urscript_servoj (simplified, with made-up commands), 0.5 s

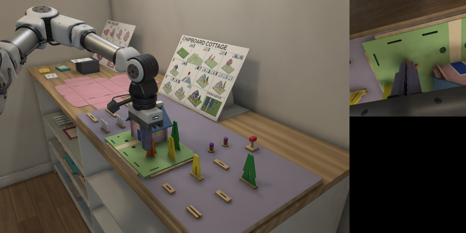R joints -59 104 97 131 83 75 -71, 603 -37 68, 0 0 -100, -1 100 0, 2. Torso joints 634. Base. Camera 270 -667 481, 51 75 -42, 82 -57 -1
servoj([-1.0233, 1.8229, 1.6992, 2.2789, 1.4563, 1.3094, -1.2366])
rq_move(250)
set_torso([0.634])
set_base([0.000, 0.000, 0.0000])

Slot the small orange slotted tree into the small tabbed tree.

servoj([-1.0220, 1.8200, 1.7064, 2.2804, 1.4662, 1.3050, -1.2402])
rq_move(222)
set_base([0.000, 0.000, 0.0002])
